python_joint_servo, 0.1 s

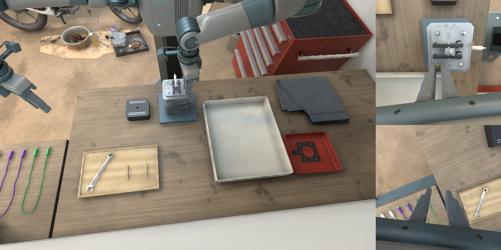R joints 126 67 -115 94 -76 97 -124, 559 -510 227, 0 0 -100, 52 85 0, 33. L joints 116 20 -104 110 -69 77 3, 508 23 186, 0 0 -100, -99 -13 0, 12. Torso joints 671. Base. Camera 973 -44 813, -43 7 -90, 12 99 2
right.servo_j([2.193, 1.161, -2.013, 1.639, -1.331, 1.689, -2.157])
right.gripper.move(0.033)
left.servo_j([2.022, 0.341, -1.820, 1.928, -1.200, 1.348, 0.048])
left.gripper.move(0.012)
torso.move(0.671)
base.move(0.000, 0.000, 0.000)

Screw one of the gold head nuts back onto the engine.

left.servo_j([1.955, 0.348, -1.743, 1.910, -1.243, 1.422, -0.589])
left.gripper.move(0.000)
